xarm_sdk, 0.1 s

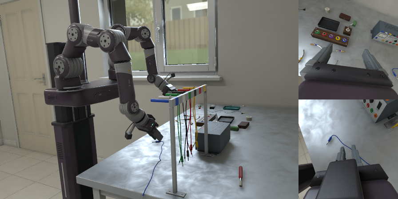R 416 -34 869, 21 63 -75, 95 -31 0, 22. L 354 397 960, 79 8 -61, 13 -99 3, 94. Base. Camera 957 -1003 1243, -50 85 -18, 86 50 -6
right.set_servo_cartesian([416.0, -34.5, 869.4, 179.8, -41.8, 71.9])
right.set_gripper_position(201)
left.set_servo_cartesian([354.0, 396.6, 960.4, 176.8, -52.4, 9.9])
left.set_gripper_position(850)
base.move(0.0, 0.0, 0.0)

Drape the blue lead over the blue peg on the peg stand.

right.set_servo_cartesian([433.6, -66.0, 870.6, 179.9, -41.8, 81.3])
left.set_servo_cartesian([354.3, 396.4, 960.3, 176.9, -52.4, 9.9])
base.move(-0.2, -0.1, 0.0)
